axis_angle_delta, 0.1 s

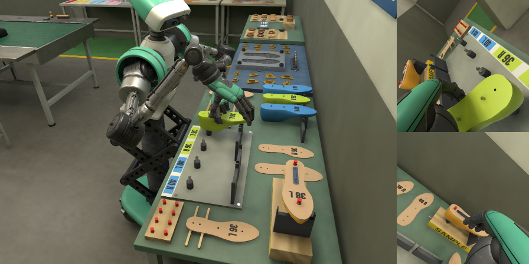R 429 -430 332, 0 0 -100, 100 0 0, 96, tips 15 -12 123, 21 106 124, 4 106 125, -13 107 122, -28 104 102. L 344 -88 113, 23 0 -97, -2 100 0, 58, tips 15 -7 124, 24 -78 125, 7 -81 126, -10 -43 56, -22 -42 51. Base. Camera 522 -1203 802, -20 80 -56, 97 23 -3

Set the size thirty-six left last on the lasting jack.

right position: 0.0 0.0 0.0
left position: 0.0 0.1 2.0; gripper: 6.1; thumb: -0.1 0.0 0.0; index: 0.0 -0.2 0.0; middle: 0.0 -0.2 0.0; ring: 0.0 0.0 0.0; little: 0.1 0.1 0.1
base: 0.0 0.0 0.0
